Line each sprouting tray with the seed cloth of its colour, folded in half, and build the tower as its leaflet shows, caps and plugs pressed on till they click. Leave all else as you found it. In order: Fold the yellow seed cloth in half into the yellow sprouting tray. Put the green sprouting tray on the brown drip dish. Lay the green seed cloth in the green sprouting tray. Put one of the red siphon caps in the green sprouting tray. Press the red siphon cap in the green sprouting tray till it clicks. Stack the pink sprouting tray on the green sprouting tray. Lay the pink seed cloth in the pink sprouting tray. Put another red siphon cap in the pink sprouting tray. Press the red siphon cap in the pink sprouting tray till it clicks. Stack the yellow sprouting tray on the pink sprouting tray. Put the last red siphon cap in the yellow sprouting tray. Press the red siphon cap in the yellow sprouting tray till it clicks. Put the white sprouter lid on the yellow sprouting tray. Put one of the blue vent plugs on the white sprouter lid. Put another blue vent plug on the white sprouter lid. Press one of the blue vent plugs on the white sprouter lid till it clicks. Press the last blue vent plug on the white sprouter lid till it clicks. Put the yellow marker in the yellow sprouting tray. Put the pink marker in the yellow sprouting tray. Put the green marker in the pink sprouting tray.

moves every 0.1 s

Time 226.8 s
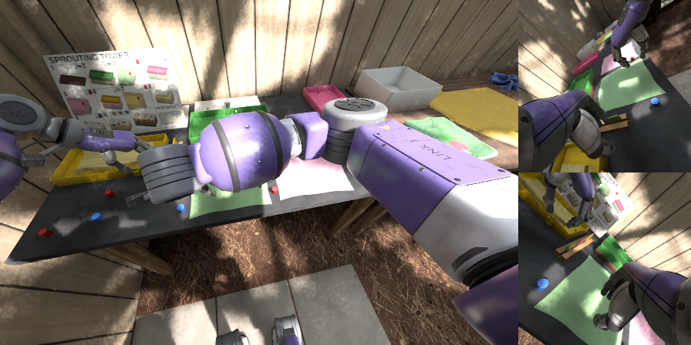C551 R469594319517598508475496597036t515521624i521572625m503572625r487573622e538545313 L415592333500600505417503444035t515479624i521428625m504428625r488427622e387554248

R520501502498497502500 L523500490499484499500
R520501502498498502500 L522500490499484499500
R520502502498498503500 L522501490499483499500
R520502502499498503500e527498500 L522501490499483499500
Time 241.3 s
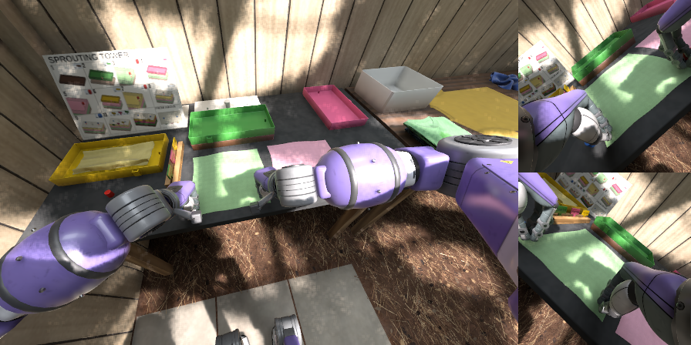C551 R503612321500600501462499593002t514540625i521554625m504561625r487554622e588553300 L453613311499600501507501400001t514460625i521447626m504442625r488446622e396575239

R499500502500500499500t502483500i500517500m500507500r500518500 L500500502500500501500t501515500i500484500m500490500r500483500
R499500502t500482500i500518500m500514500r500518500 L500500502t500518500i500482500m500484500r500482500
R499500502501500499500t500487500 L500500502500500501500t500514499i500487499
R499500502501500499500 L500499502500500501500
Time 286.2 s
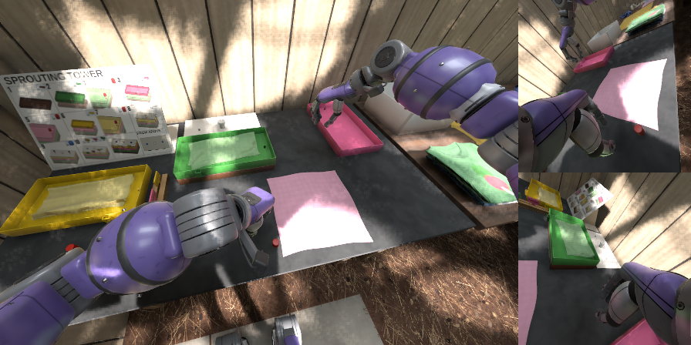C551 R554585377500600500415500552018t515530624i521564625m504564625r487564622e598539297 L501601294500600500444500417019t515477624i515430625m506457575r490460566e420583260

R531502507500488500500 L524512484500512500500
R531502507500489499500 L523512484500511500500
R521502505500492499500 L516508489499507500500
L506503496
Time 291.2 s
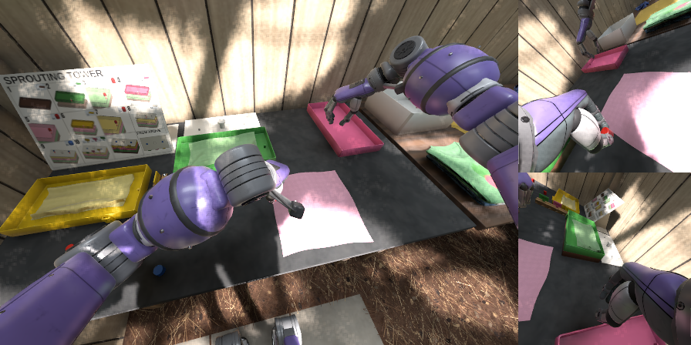C551 R566586380500600500408500538019t515530624i521564625m504564625r487564622e593539301 L510595311500600500456500410003t515467624i516442625m506455563r490457555e434580271

L498492533501489500500e509489514
L497499533501489500500
L497501534501488500500
L497501534500488500500
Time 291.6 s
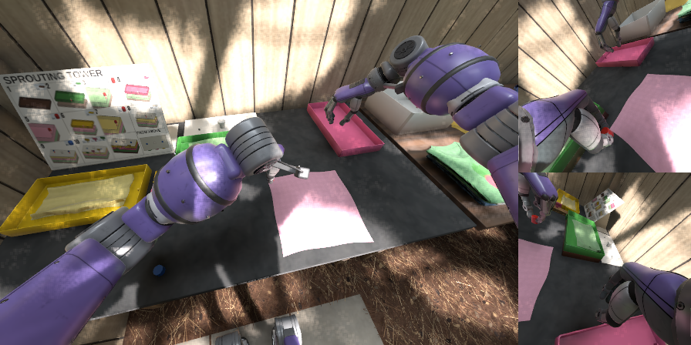C551 R566585380500600500408500538019t515530624i521564625m504564625r487564622e594539301 L508593326500600500472500404003t515467624i516442625m506455563r490457555e438576276

L498502534500489500500
L497502534501489500500
L497501534501488500500
L497501533501488500500
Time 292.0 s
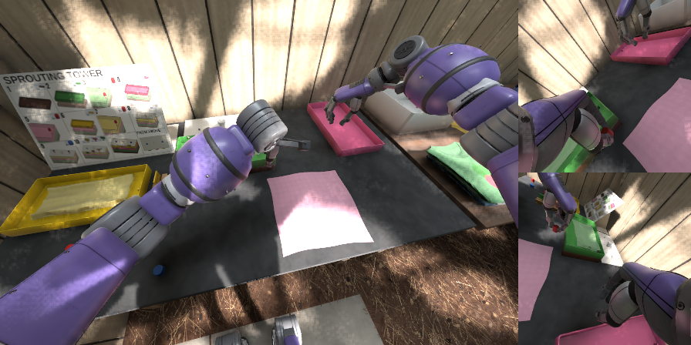C551 R566585380500600500408500538019t515530624i521564625m504564625r487564622e593539301 L507594341500600499489499401003t515467624i516442625m506455563r490457555e444573280

L497501533501488500500
L497502533501489500500e511482513
L498502533501489500500e508474516
L498502534500489500500e510470517
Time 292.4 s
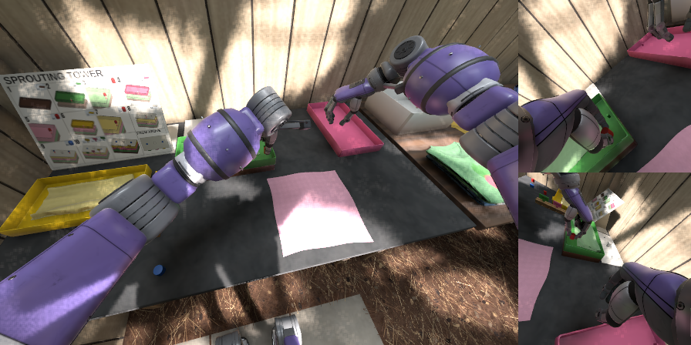C551 R566585380500600500408500538019t515530624i521564625m504564625r487564622e593539301 L506595357499600500509500400003t515467624i516442625m506455563r490457555e450565286

L498502533500489500500e513470515
L498501531501489500500e516471513
L498503522501493500500e512480508
L498505513e507490504
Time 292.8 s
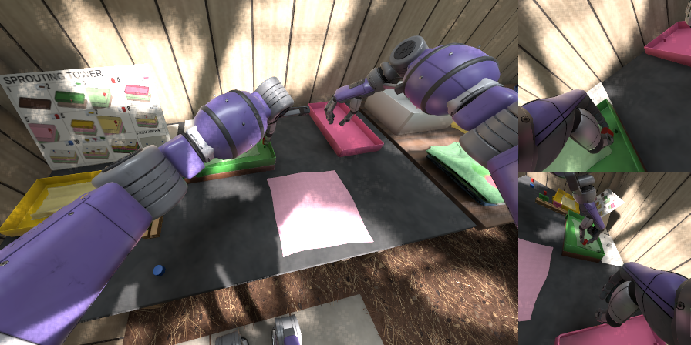C551 R566586380500600500408500538019t515530624i521564625m504564625r487564622e593539301 L505596368499600499521500402003t515467624i516442625m506455563r490457555e456553291

L499507508e504495502
L500507508e504495501
L500507508t507461480i508536479e505495501
L500506507e505496501
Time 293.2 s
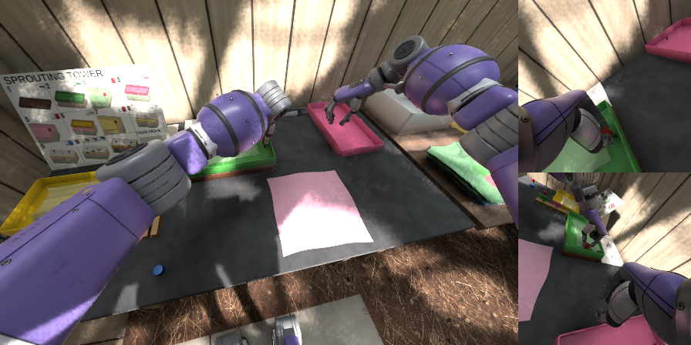C551 R566585380500600500408500538019t515530624i521564625m504564625r487564622e593539301 L505599372499600500521500402003t515467624i516442625m506455563r490457555e458551292

hold
L500501501
L500500500
hold
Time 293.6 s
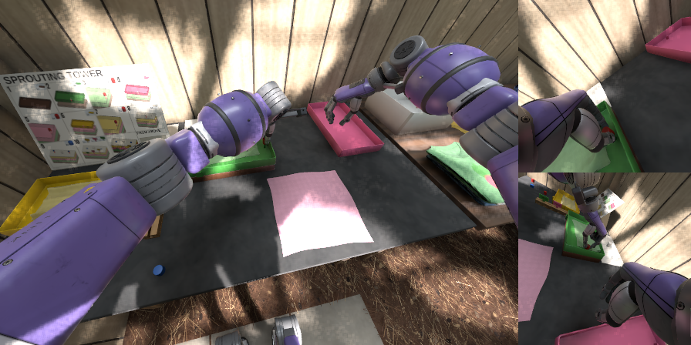C551 R566585380500600500408500538019t515530624i521564625m504564625r487564622e593539301 L505600373499600500521500402003t519466624i516442625m506455563r490457555e459550292

hold
L500502500501500501500t501463480i508537478
L501503499503500502500e498499500
L501504499503500502500e497497501
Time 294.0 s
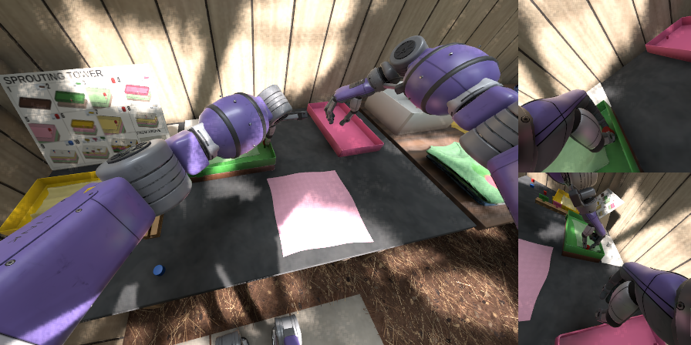C551 R566585380500600500408500538019t515530624i521564625m504564625r487564622e593539301 L505601373498600503521503402002t520466624i516442625m506455563r490457555e458551292

L500503499503500502500e498497502
L500503499e499498501
L501503500e500497501
L500503500e500497501
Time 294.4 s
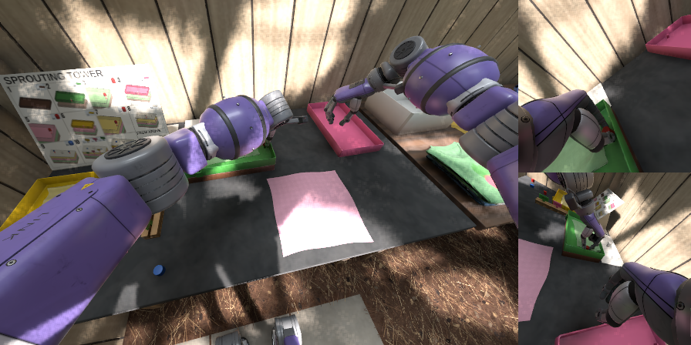C551 R566586380500600500408500538019t515530624i521564625m504564625r487564622e593539301 L505602372496600504521505402002t520466624i516441625m506455563r490457555e458549293

L500502500e500497501
L500502500t499463480i508538477
L500503500
L500502500
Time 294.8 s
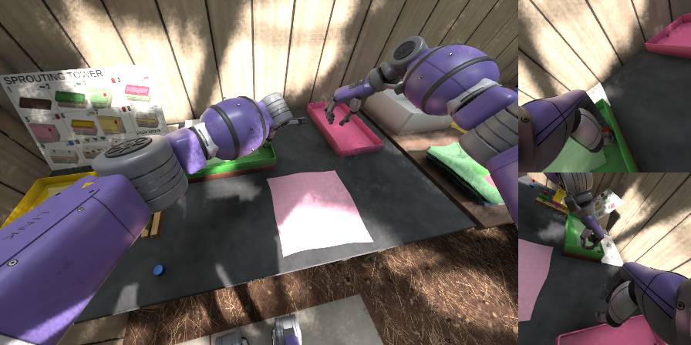C551 R566586380500600500408500538019t515530624i521564625m504564625r487564622e593539301 L505603373496600504521505402002t517465624i516441625m506455563r490457555e458549293

L500502500
L500502500
L500502500
L500503500
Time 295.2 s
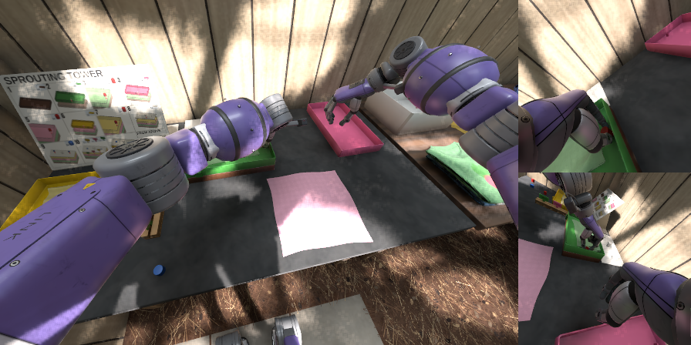C551 R566586380500600500408500538019t515530624i521564625m504564625r487564622e593539301 L505604373496600504521505402002t514465623i516441625m506455563r490457555e458549293

L500503500
L500502500t506464481
L500502500
L499503500
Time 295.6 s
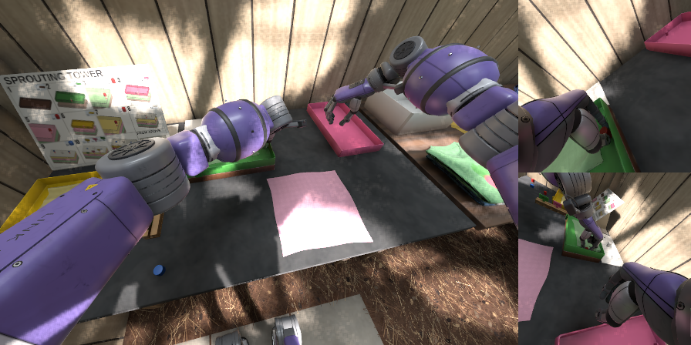C551 R566586380500600500408500538019t515530624i521564625m504564625r487564622e593539301 L505605373496600505521505402002t510465623i517441625m506455563r490457555e458550292

L499503500t511464481
L499502500
L500503500
R500500500
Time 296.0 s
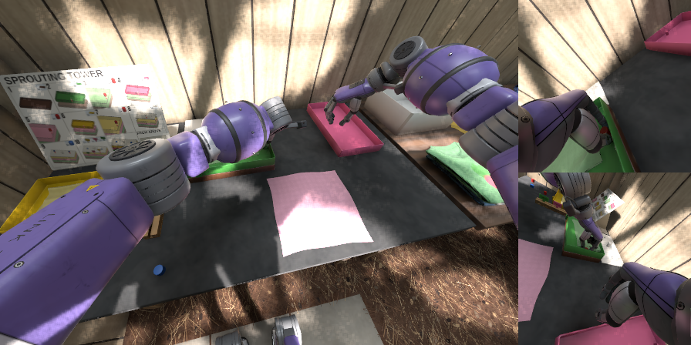C551 R566586380500600500408500538019t515530624i521564625m504564625r487564622e593539301 L505606373496600505521505402002t512465623i517441625m506455563r490457555e459550292

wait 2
L500504500
L500506500
L499508500t511464481
L499509500
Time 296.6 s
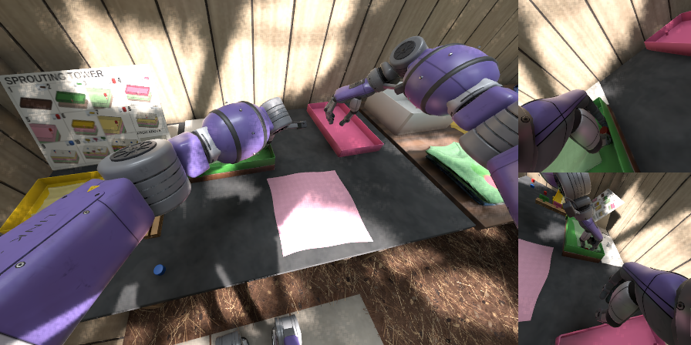C551 R566585380500600500408500538019t515530624i521564625m504564625r487564622e593539301 L505606373496600505521506402002t512465623i517441625m506455563r490457555e459550293

L499509500
L499510500
hold
L500510500t507463481
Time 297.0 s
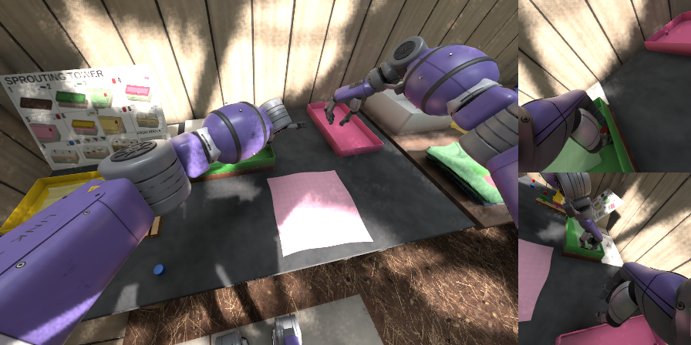C551 R566586380500600500408500538019t515530624i521564625m504564625r487564622e593539301 L505606373496600505521506402002t513465623i516441625m506455563r490457555e459551293

hold
L499510500
hold
hold
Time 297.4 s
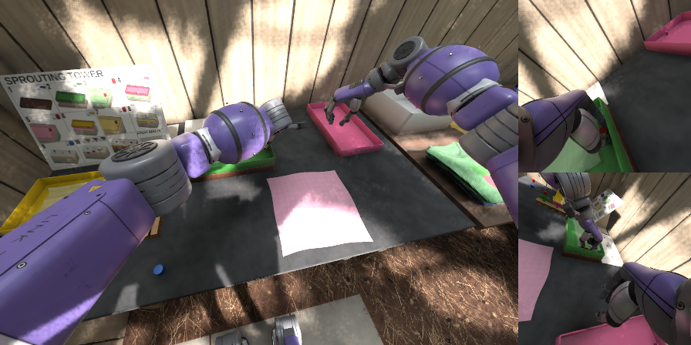C551 R566586380500600500408500538019t515530624i521564625m504564625r487564622e593539301 L505606373496600505521506402002t510465623i516441625m506455563r490457555e459551293

hold
L498512500
L498515500
L499514501
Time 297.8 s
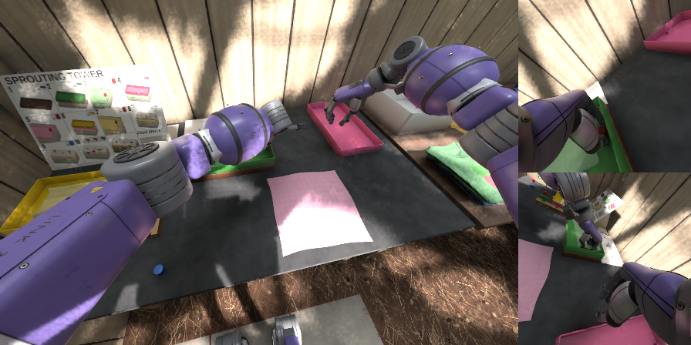C551 R566585380500600500408500538019t515530624i521564625m504564625r487564622e593539301 L505607373496600506521506402000t504464622i517443624m506455563r490457555e459551292

L498515500
L498517499
L497518499t518465483i506532480
L497519498
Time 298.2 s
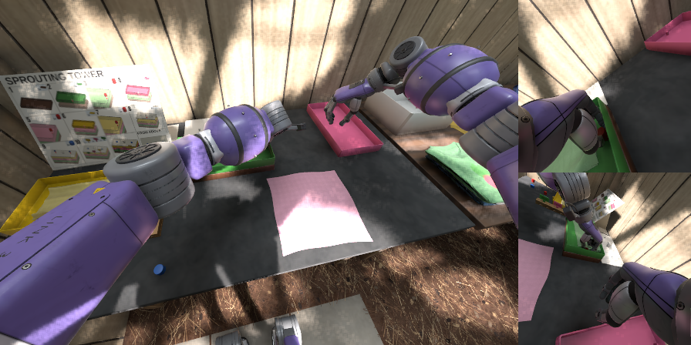C551 R566585380500600500408500538019t515530624i521564625m504564625r487564622e593539301 L505608374497600506521507402000t499463621i518447623m506455563r490457555e460551292

hold
hold
L499507499499500500500t511482495i502516493
L498512497498500501500t501500500i500499500
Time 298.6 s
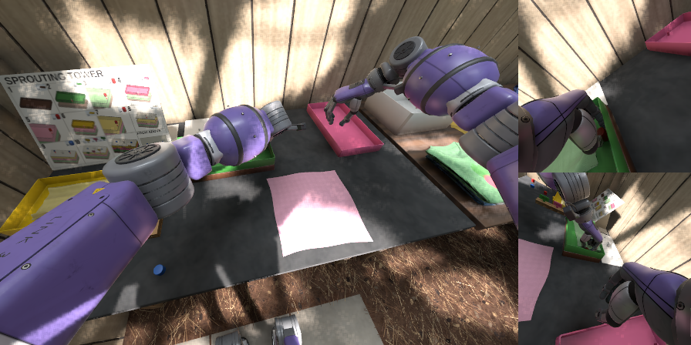C551 R566586380500600500408500538019t515530624i521564625m504564625r487564622e593539301 L505608374497600507522507403000t497463620i518449623m506455563r490457555e460551292

L497511497t501502500i500498500
L497509496497501501500t501502500i499497500
Lt502503501i499497501
Lt501503501i499497501
